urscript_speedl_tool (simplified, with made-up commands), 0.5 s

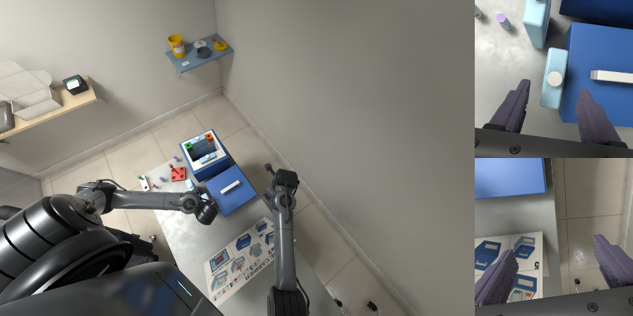R 166 781 190, -1 100 3, 78 -1 63, 94. L -151 859 151, -18 93 33, 87 -1 49, 58. Base. Camera 1073, 0 91 42, 100 0 0

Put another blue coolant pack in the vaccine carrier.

right: speedl(in_tool([0.000, 0.000, 0.000, 0.00, 0.00, 0.00]), a=5)
right: rq_move(0)
left: speedl(in_tool([0.016, 0.000, 0.061, 0.01, 0.00, -0.02]), a=5)
left: rq_move(99)
set_base([0.000, 0.000, 0.000])
